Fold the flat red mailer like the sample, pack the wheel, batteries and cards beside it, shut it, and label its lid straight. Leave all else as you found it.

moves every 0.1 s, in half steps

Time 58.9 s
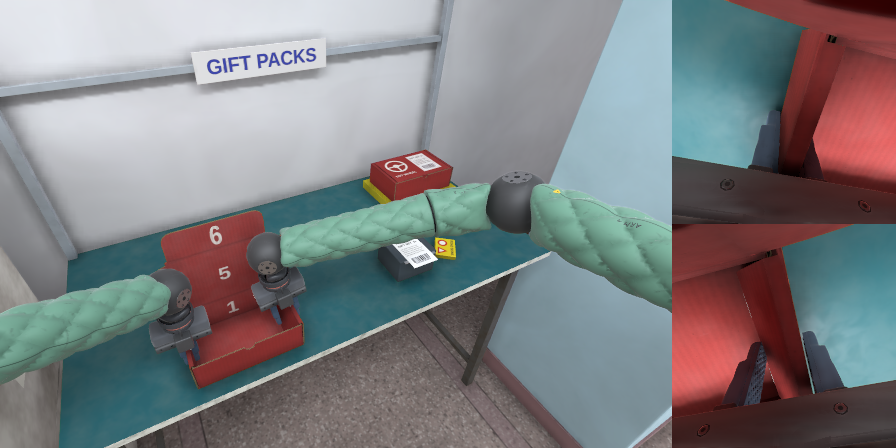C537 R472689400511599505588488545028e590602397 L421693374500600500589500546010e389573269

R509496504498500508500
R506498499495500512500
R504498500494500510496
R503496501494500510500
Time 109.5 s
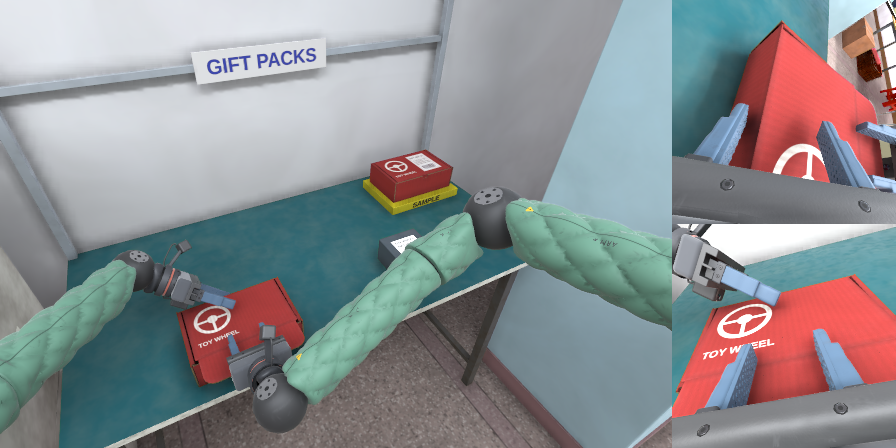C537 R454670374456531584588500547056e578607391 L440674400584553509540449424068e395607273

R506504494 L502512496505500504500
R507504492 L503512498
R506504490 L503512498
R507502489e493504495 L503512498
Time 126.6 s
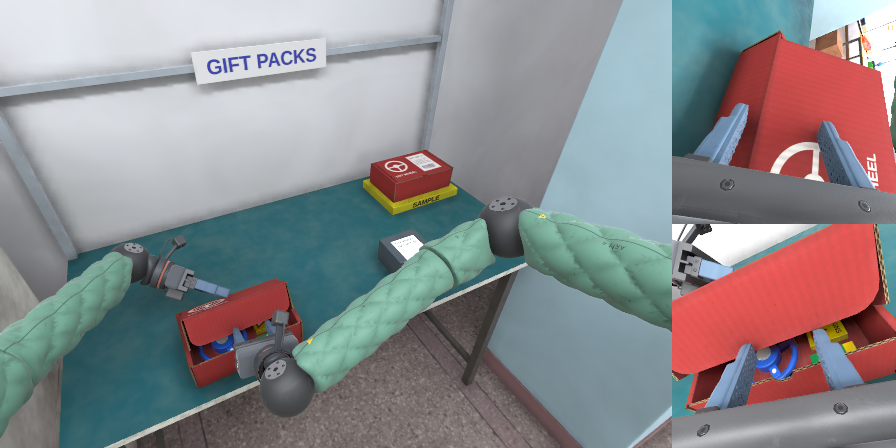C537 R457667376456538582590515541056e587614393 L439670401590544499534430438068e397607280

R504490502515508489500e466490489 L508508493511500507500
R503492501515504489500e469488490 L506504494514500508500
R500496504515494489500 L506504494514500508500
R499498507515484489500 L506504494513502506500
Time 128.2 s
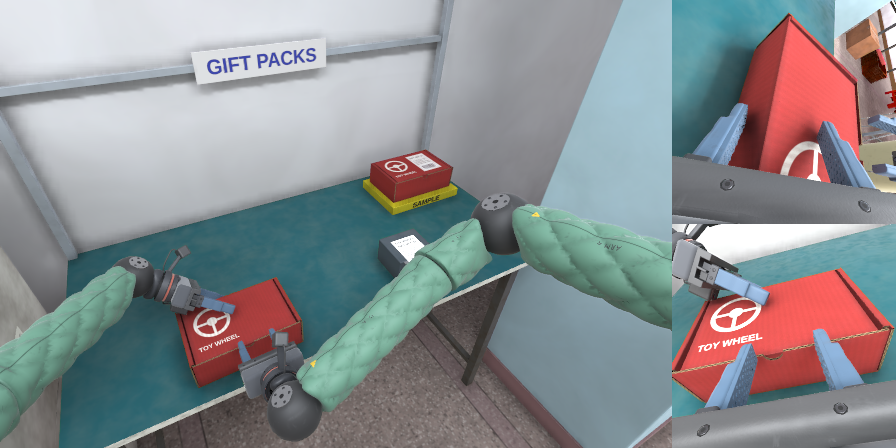C537 R460670370455531584588500548056e582611392 L440677399584553510541449424069e395608272

R543472462e511494507 L503496501
R557468470e521488513 L501484502e503494517
R541476484 L502482503
L503486501
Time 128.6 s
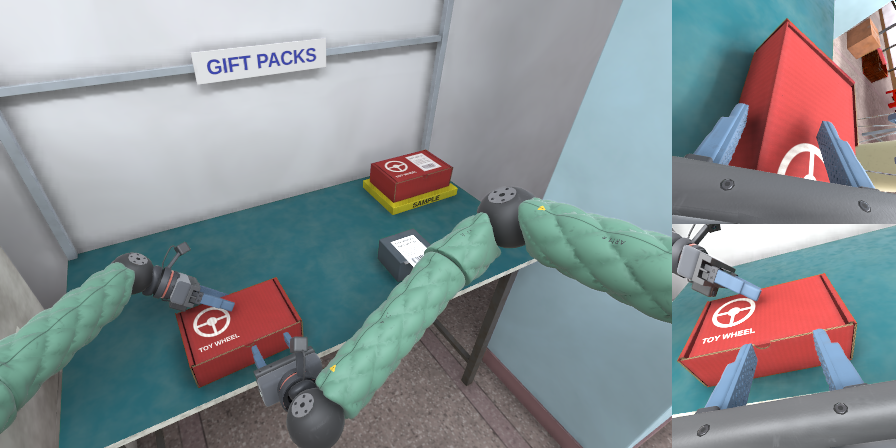C537 R469666365455531584588500548056e586608394 L440676400584554510542450424068e394606273

R503496498
hold
R507498501502500499474 L502492499
R528498514507498492500 L502470503498500505500
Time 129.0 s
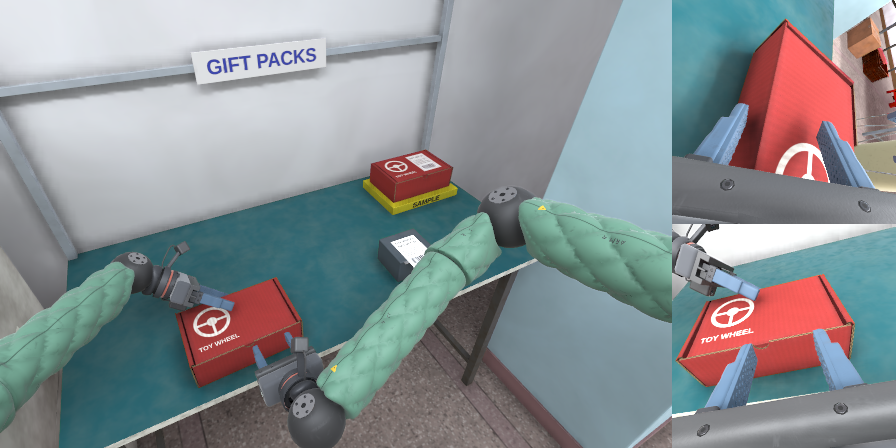C537 R470666366455531584588498548045e586608395 L439675400583554510542450424068e394606272

R553500529512496481500e531466522 L501448511497498515500
R580500544518492471500e542444529 L503442517493494532500
R595500550522490467500e550436531 L503456517489492545460
R603500556525492463500e551432529 L504472516488492553460
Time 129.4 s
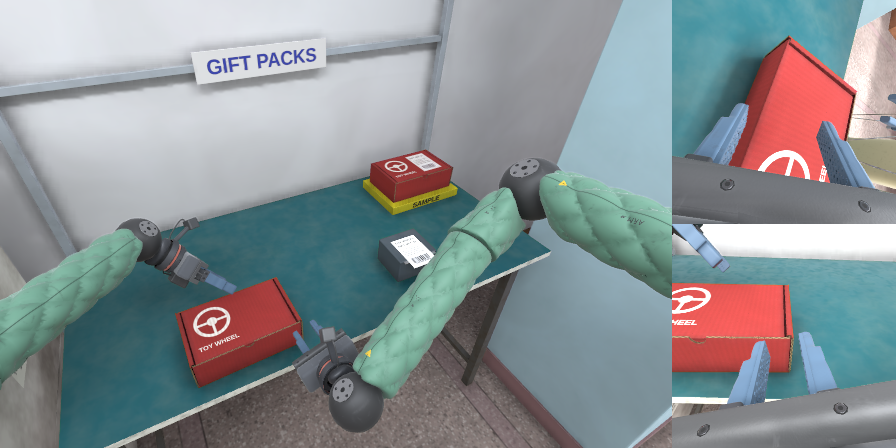C537 R488667376456528585581472551030e596597401 L439665404565575510558459429068e392596274

R601502556524492461500e551434524 L503488517488492553460
R599502557524492461500e549432521 L500494516488492553460
R601502557525492463500e570452522 L500494516487492554460
R603502556525492463500e611502522 L502492515487492554500
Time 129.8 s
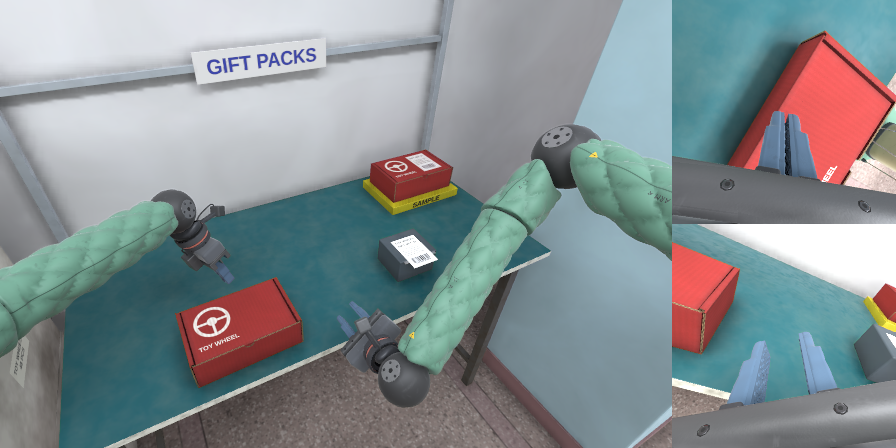C537 R510667388458524587565440548030e610582406 L439664408530595505574480436000e394584282

R601502556523492464500e641538517 L503488514488492553500
R603502556524492461500e655552506 L504488511491494544500
R603500556527492462500e661554496 L502490508492496534500
R601502556527490462500e666552484 L499494503496498521500
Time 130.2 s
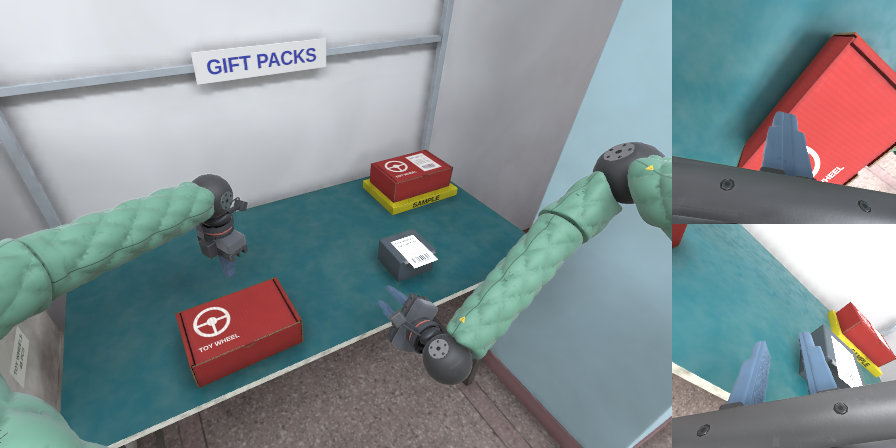C537 R532668401459521589541417538030e643592407 L440662410500600500580500440000e398576293

R597502553525490463500e656538476
R600500554525490463500e645522468
R599500557525490463500e635512463
R592506565523492464500e619504462
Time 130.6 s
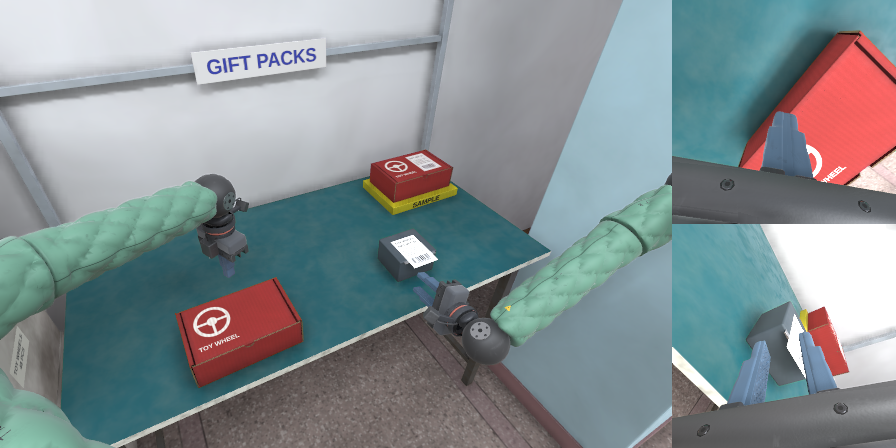C537 R554669413458517589512404524030e677597400 L439662410499600500580501440000e398575294

R583512573522492467500e598504463
R556516570518492476500e561502474
R526518559512496484500e519496494
R507510533505498493500
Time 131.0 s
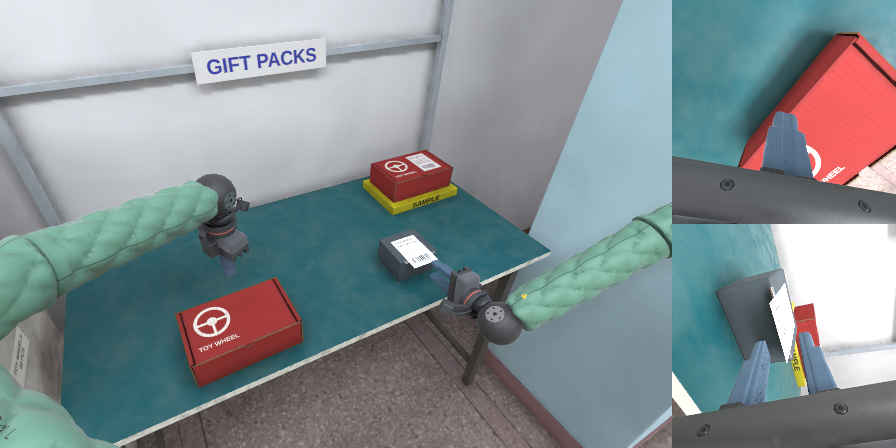C537 R564673427457514589494401512030e692596394 L439662410499600500580501440000e398575294

R503502510501500497500
hold
hold
R501496497
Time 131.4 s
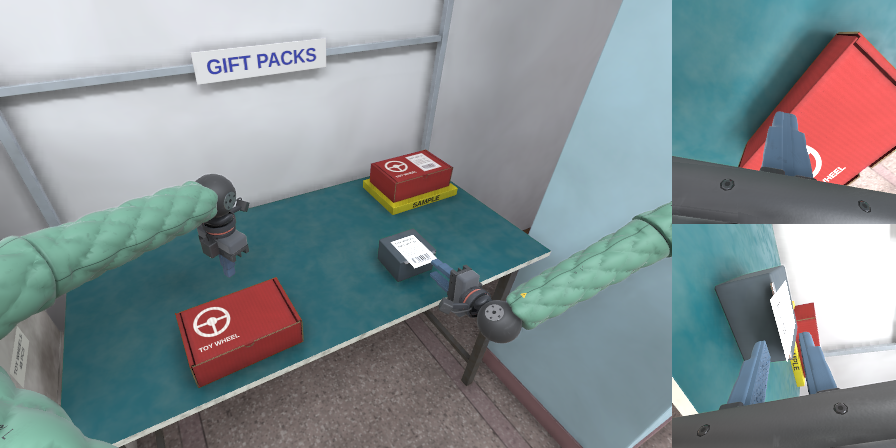C537 R564673428457514589494401513030e692596394 L439662410499600500580501440000e398575294

hold
R499498498
R499498498
R499498498
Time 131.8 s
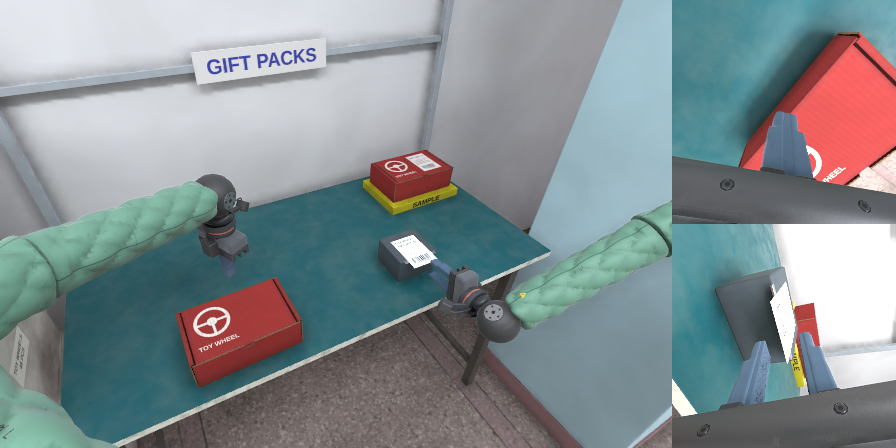C537 R564673428457514589494401513030e692596394 L439663410499600500580501440000e398575294

hold
hold
hold
R493502525
R484506548e470500512
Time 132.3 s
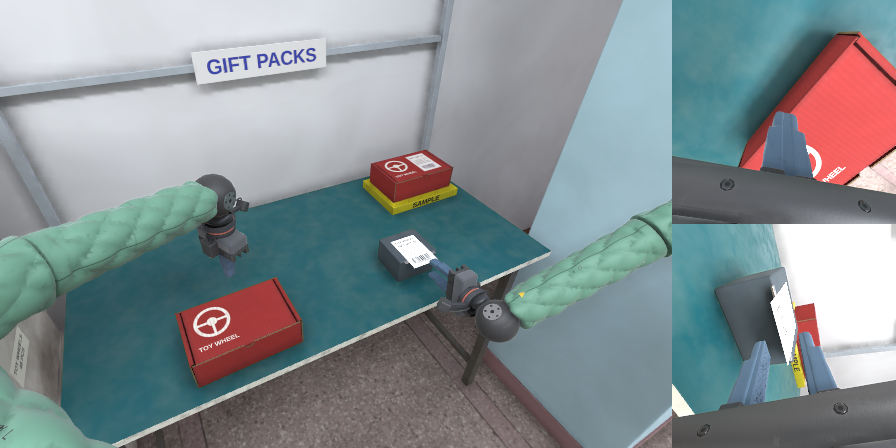C537 R563673430457514589494401513030e691596395 L439662410499600500580501440000e398575294

R484504541
R490498519
R497496506
hold
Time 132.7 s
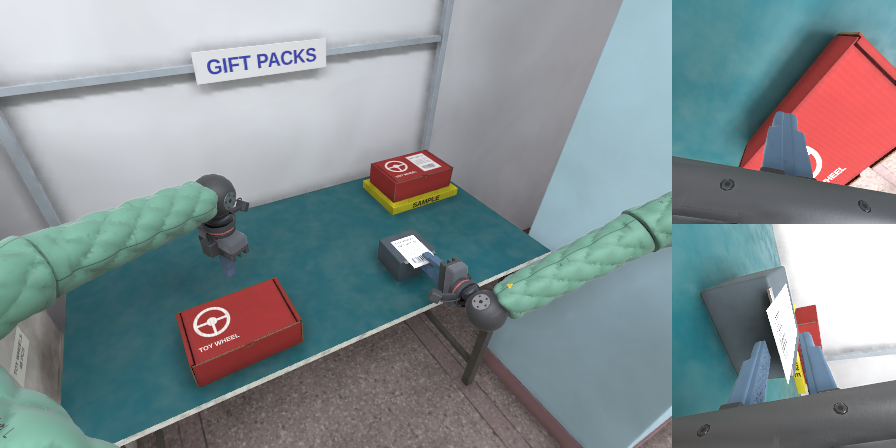C537 R560674436457514589494401513030e688595396 L439663410499600500580501440000e398575294

hold
R503498498502500499470
hold
hold
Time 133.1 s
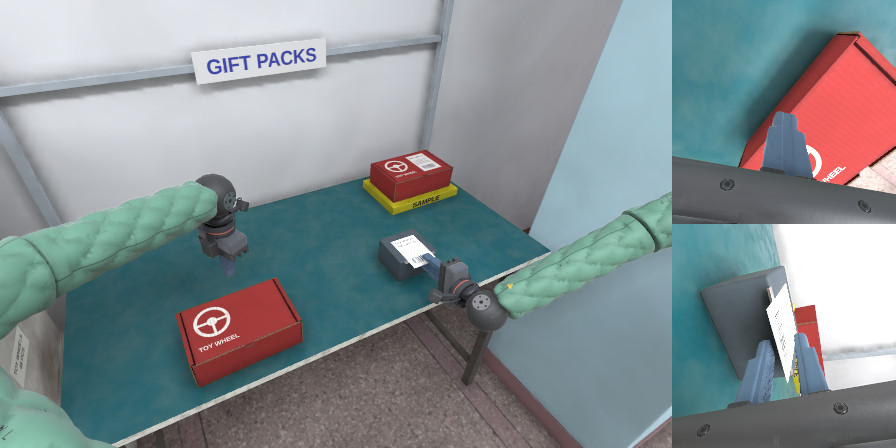C537 R560674436457514589493401512010e688596396 L439662410499600500580501440000e398575294

hold
hold
hold
R502494499
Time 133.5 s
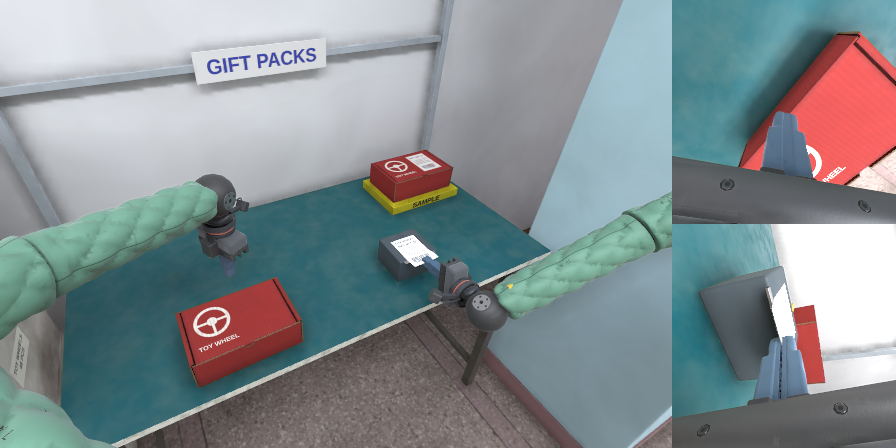C537 R560674436457513589494401512000e688596396 L439662410499600500580501440000e398576294

R502482496
R503464489
R500450479e502476503
R482444469e485476511
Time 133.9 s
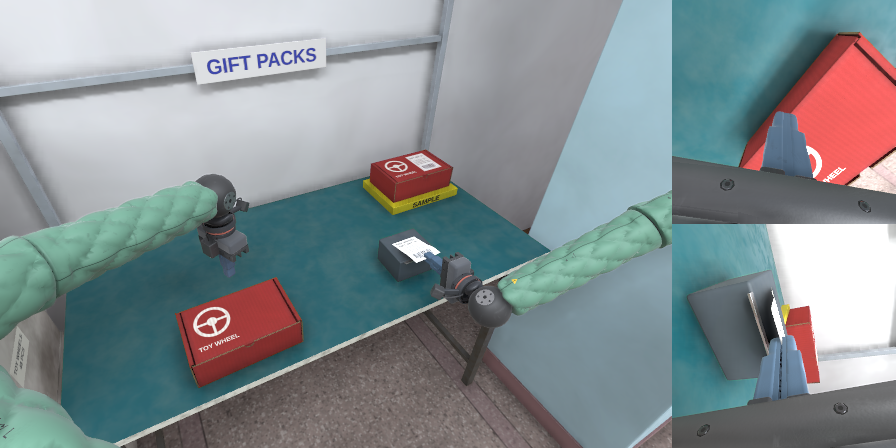C537 R560668434457514589493401512000e690592396 L439663410499600500580501440000e398575294

R454446459e460488518
R428458454e430504526
R412480454500498500500e408516529
R408496455e400524527
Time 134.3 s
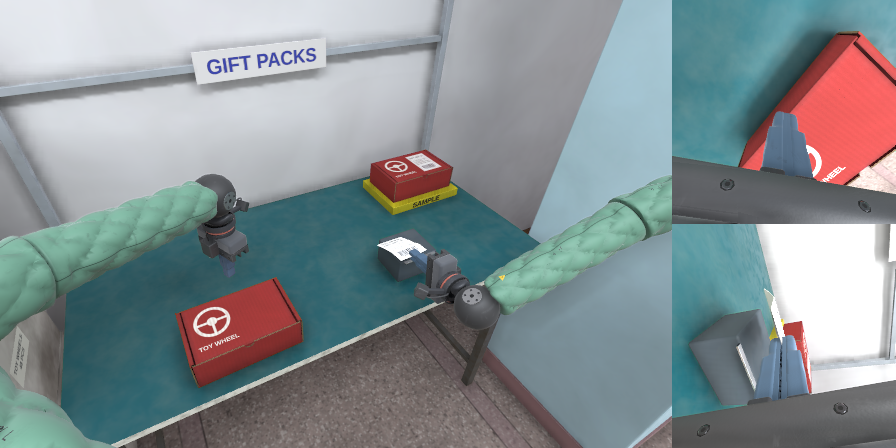C537 R546660425456514589493401512000e678591401 L439663410499600500580501440000e398576294

R405496455e396526524
R407498454e398530519
R407496454501498502500e395528513
R410496455e399526509
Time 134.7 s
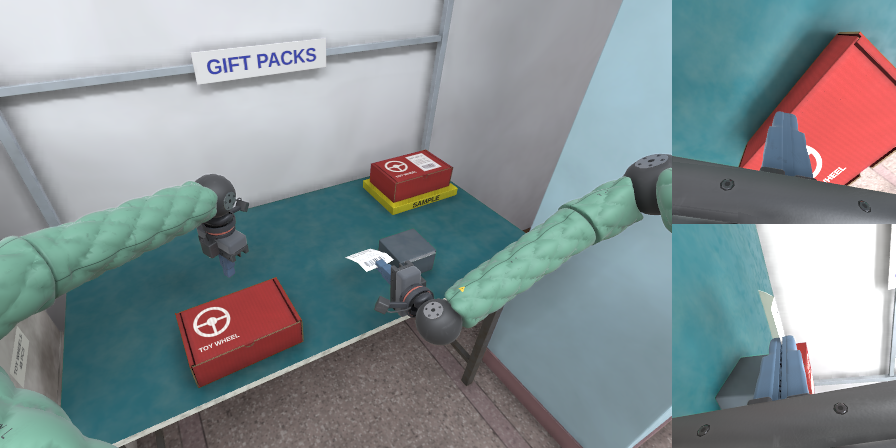C537 R524660416456514589493401512000e656597405 L439663410499600500580501440000e398575294

R408496455e397526505
R408498455500498500500e399526500
R407498454e399526495
R410496455e401524492
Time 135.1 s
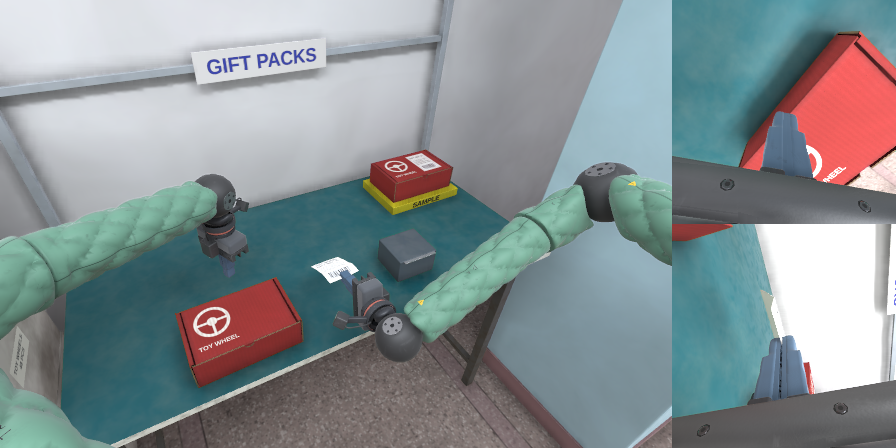C537 R503660406455513588493401512000e633602406 L439663410499600500580501440000e398575294

R408498455e401524487
R405496455500498500500e401524483
R407496454e403522479
R410500455e407524474
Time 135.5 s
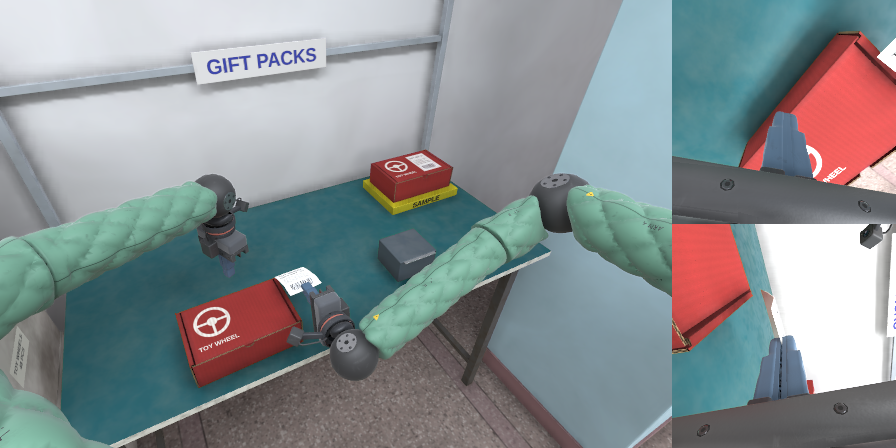C537 R482660397454514588493401512000e611607402 L439663410499600500580501440000e398575294

R411504456498498501500e407524470
R421510462e420528469 L503496498
R436516468500498500500e432528469
R462514478e456518479
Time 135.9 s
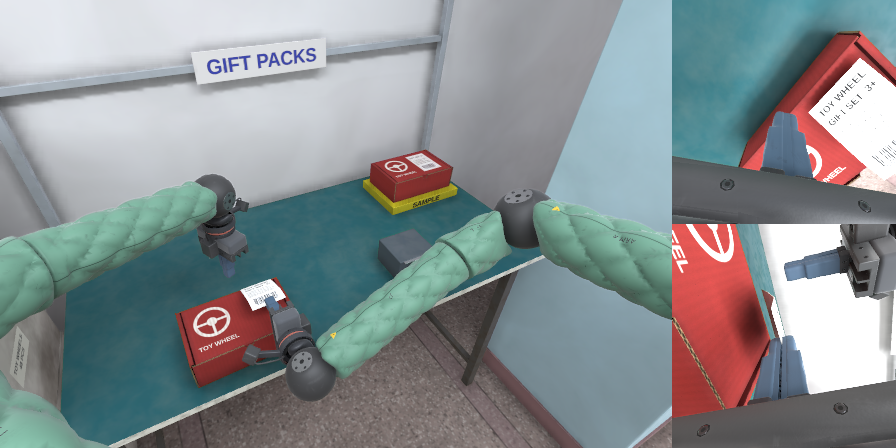C537 R463663389454514587493401512000e594612396 L439662410499600500580501440000e398575294

R487504489
hold
hold
hold
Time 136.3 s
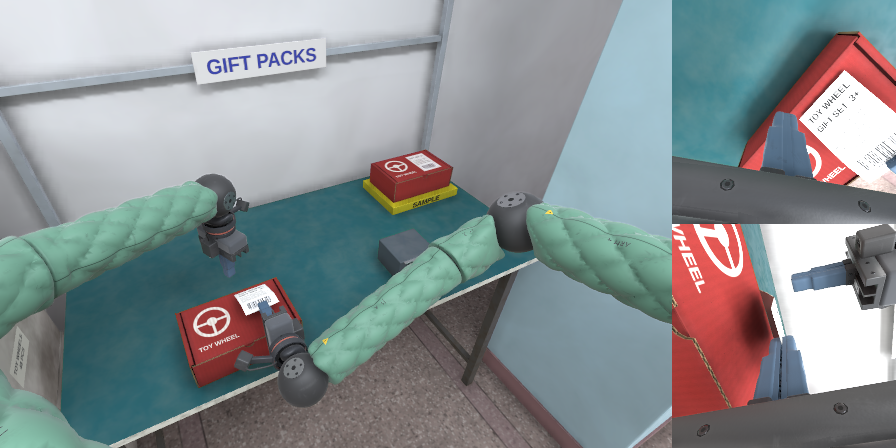C537 R461664388453514587493401512000e592612395 L439662410499600500580501440000e398575294

hold
R504498500
hold
hold
